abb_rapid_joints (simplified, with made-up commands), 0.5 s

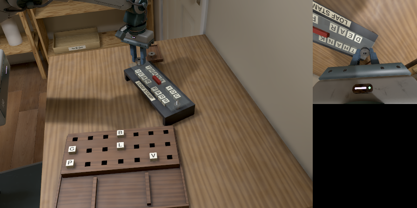R joints -150 -58 -130 84 -48 61 167, 654 -5 84, 0 0 -100, -69 72 0, 27. Torso joints 558. Camera 448 -896 697, 21 70 -68, 95 -31 -2
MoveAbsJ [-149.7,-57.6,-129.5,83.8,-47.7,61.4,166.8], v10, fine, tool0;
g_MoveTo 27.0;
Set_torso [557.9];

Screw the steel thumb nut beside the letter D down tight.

MoveAbsJ [-149.9,-57.8,-129.7,83.1,-47.2,62.1,167.5], v10, fine, tool0;
g_MoveTo 42.0;
